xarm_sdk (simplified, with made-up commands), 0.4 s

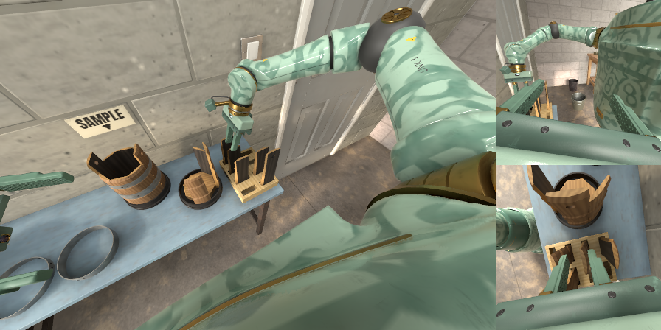R 483 -185 217, -1 29 -96, 100 1 -1, 32. L 293 151 417, -27 -96 -7, -94 28 -19, 110. Base. Head -30 53. Camera 110 -37 628, 52 -30 -80, -50 -87 0
right.set_servo_cartesian([482.6, -184.7, 217.0, -179.4, -16.8, 90.1])
right.set_gripper_position(248)
left.set_servo_cartesian([293.3, 150.8, 417.4, -110.2, -78.3, -175.8])
left.set_gripper_position(850)
base.move(0.0, 0.0, 0.0)
head.move(-29.7, 53.4)

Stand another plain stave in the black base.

right.set_servo_cartesian([492.0, -193.0, 215.5, -179.5, -16.0, 90.1])
left.set_servo_cartesian([293.2, 150.9, 417.5, -110.1, -78.3, -175.9])
